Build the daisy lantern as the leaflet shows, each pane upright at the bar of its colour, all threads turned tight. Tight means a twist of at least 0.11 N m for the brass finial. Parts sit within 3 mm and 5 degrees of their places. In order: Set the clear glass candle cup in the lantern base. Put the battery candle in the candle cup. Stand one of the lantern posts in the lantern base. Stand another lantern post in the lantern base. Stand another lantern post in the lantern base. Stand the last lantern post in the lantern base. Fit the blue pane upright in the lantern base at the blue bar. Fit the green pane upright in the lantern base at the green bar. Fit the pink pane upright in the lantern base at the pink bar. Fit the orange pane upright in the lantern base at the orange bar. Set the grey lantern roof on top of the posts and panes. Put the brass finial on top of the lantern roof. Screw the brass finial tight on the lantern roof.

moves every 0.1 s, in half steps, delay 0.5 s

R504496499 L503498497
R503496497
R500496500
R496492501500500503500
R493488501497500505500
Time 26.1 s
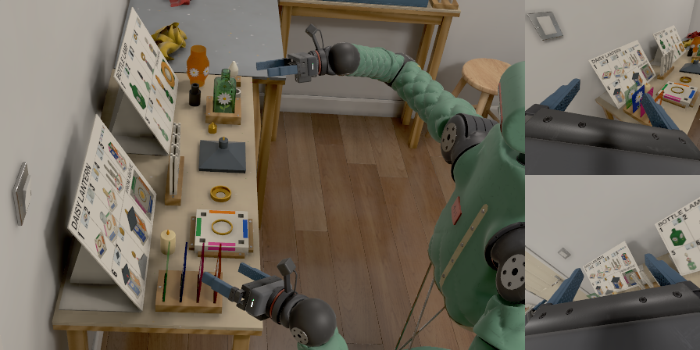C539 R525745655403508475480540589110e643799759 L507772503423511563560543567110e610872439

R490486503495500507500
R484482506495498507500
R481480505495498507500
R478476508495498509500e487502497
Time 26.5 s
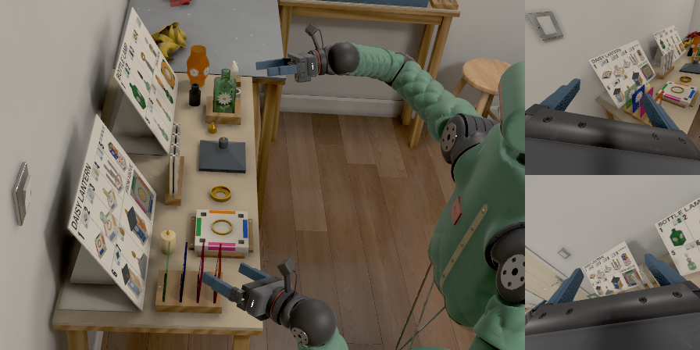C539 R525745655403507475480540589110e643799759 L507773503423511563561543567110e610872439

R475474508493498514500e486506496
R471474509493498514500e483506496
R471470509493498514500e479504494
R468468511492496515500e478506492
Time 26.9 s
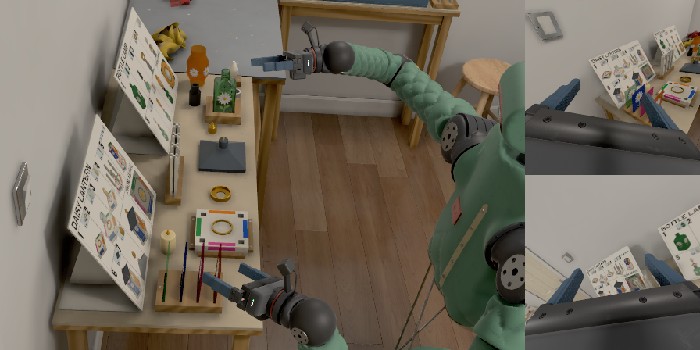C539 R521742656403502474478542588110e641800759 L507773503423511563561543567110e610872439

R466470510493496516500e479506494
R465470508494494515500e476508494
R462470508496494517500e472508492
R462472508496494517500e472510492 L502498499
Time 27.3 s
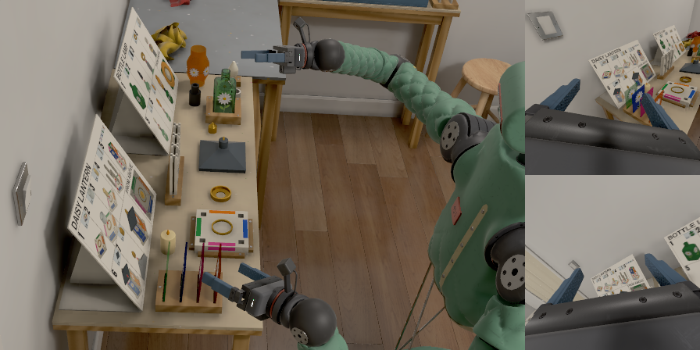C539 R514736658404491473472544585110e638800758 L507773503423511563561543567110e610872439

R463472505497492518500e467510489
R461474504497490518500e468510490
R459478501499490517500e464508488
R461480497501490517500e460504487
